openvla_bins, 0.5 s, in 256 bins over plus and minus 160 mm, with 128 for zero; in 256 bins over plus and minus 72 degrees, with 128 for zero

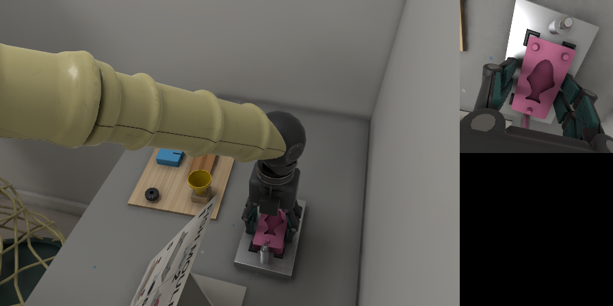R 81 139 797, 3 70 71, 96 18 -21, 66. Camera 711, -2 -70 -71

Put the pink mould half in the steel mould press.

128 129 128 128 128 128 150
